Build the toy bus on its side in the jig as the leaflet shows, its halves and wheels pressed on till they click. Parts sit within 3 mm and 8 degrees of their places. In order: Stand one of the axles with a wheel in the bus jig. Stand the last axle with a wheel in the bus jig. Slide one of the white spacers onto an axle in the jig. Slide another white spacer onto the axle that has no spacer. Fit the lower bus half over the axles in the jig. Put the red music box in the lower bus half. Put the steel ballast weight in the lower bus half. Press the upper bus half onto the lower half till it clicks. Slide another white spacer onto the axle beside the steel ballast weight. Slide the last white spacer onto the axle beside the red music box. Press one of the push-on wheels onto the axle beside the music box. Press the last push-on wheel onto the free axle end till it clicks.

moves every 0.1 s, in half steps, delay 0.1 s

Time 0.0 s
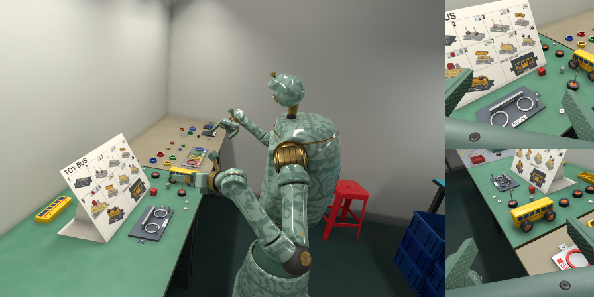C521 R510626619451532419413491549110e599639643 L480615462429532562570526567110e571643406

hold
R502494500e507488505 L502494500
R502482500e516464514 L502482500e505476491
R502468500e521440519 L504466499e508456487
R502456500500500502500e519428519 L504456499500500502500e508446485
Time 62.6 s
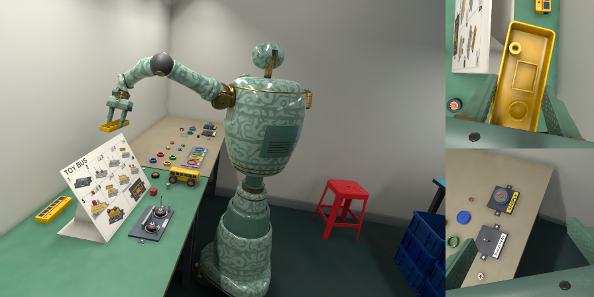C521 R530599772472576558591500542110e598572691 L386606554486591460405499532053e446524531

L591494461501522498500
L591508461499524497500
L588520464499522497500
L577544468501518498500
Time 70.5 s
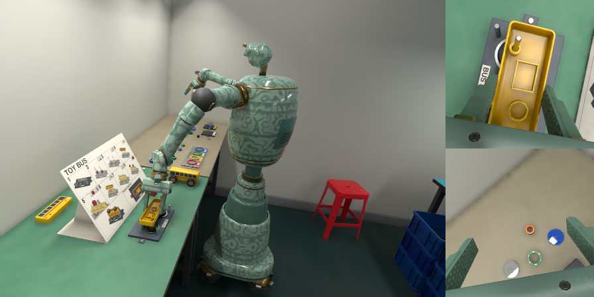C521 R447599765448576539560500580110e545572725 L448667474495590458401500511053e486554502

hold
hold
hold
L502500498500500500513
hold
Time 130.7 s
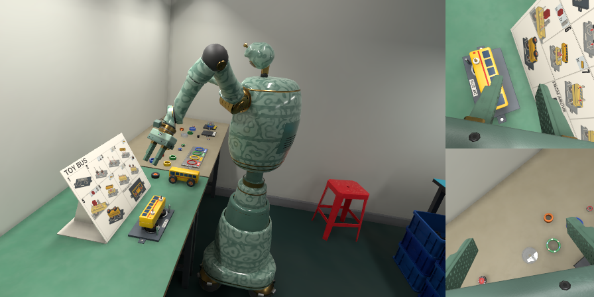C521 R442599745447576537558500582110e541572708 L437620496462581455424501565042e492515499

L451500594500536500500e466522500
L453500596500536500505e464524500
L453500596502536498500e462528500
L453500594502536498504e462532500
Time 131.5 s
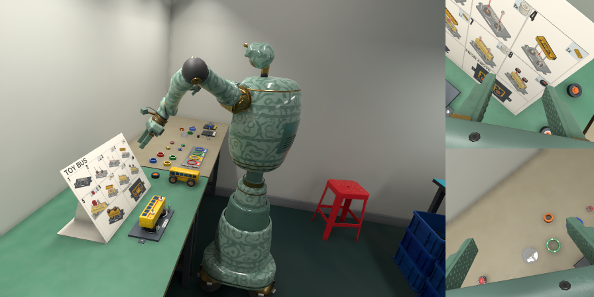C521 R442599745447576537558500582110e541572708 L416620539447583482470501595059e475530500

L455500596502536500500
L455502596502536500504
L453510598500536500500e460636498
L457522590500534500500e472688504
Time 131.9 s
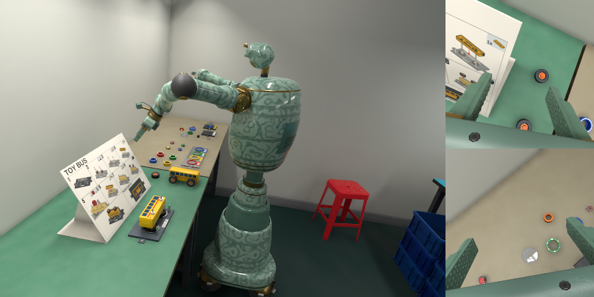C521 R443599745447576537558500582110e541572708 L406621561445583497497501600068e465551500

L465550572502528500500
L474574558502522502500
L486592536502512502500
L494598516502504502503
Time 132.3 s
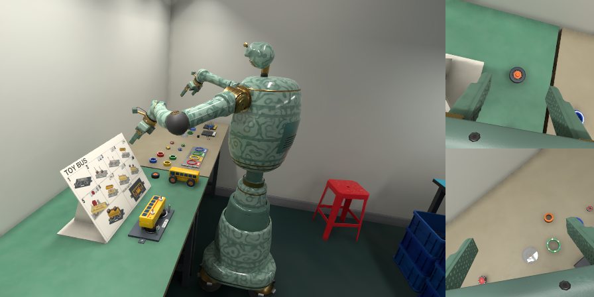C521 R442599745447576537558500582110e541571708 L400636573446584507513500599068e464583505

L500602502500502500500
L502600500
L496592500
L488576502
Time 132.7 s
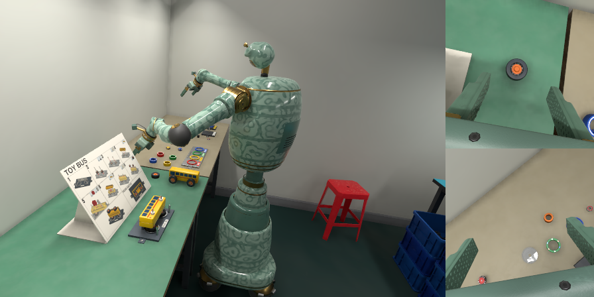C521 R442599745447576537558500582110e541571708 L399657574446584508514500599071e467596510

L484552502
L486532500
L492516500
hold
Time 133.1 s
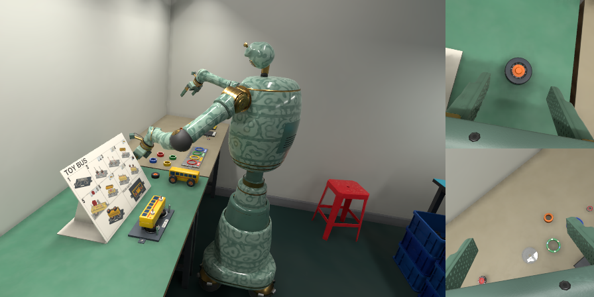C521 R442599745447576537558500582110e541571708 L396666574446584508514500599071e467601513

hold
hold
L490518500
L478536500e504530522
L474542502e502532528
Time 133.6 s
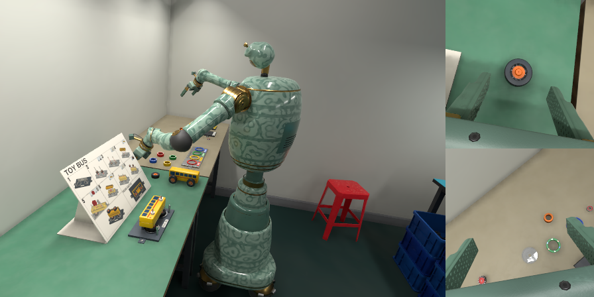C521 R443599745447576537558500582110e541571708 L395669574446584508514500599071e467604516

L474540502500500502500
L478532502
L486524502
L490512500
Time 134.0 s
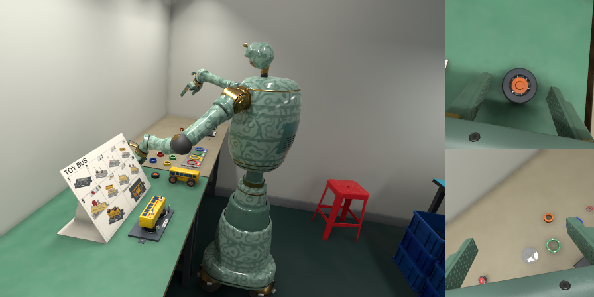C521 R442599745447576537558500582110e541572708 L389677575445583508514500599071e467608522

L496506500
hold
hold
L502498498500498500463
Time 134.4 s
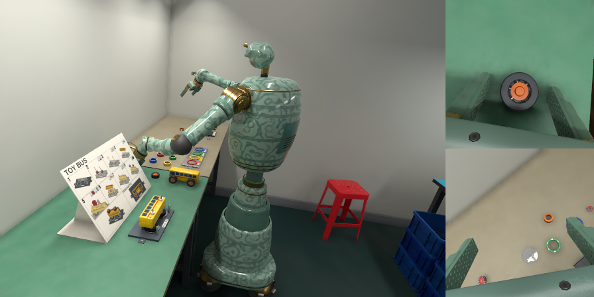C521 R442599745447576537558500582110e541572708 L388678575445583508514500599071e467609522

hold
hold
hold
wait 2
L504478500
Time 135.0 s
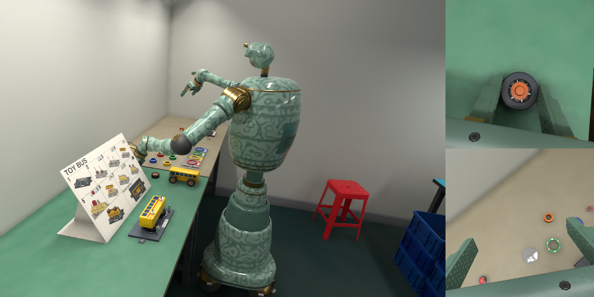C521 R442599745447576537558500582110e541572708 L388678575445583507513500599042e467609522

L508456498500496500500
L522444496502484500500
L538440492500472500500
L546442490500466500500
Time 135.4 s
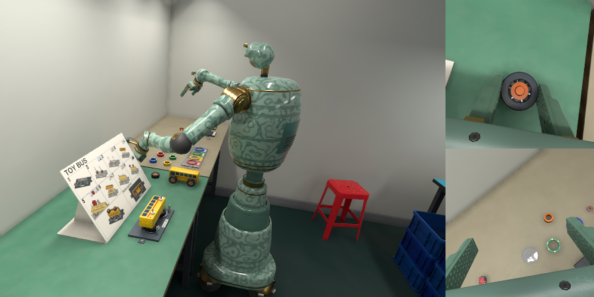C521 R442599745447576537558500582110e541572708 L392669574444583503505499600042e467605518

L550444488500464500500
L552446484500462498500
L552450478500462498500
L556454466498462500500e514506490
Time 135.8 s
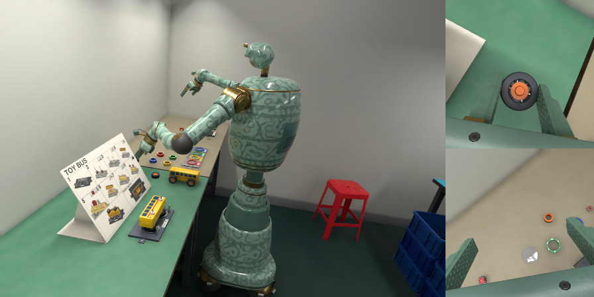C521 R442599745447576537558500582110e541572708 L403656571446583488478499597042e469604515

L558460452498462500500
L560468434500462498500
L561474418500464498500
L561480410498466498500e526450440
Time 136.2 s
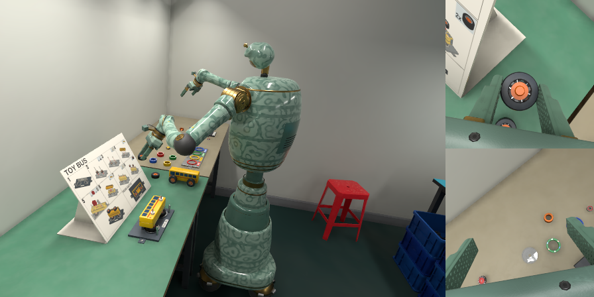C521 R442599745447576537558500582110e541572708 L416648559451583474452499587042e473600506

L561484406498466498500e530444440
L561484408500464498500e538448444
L559482412500464500500e554470452
L555480410498462500500e566494462
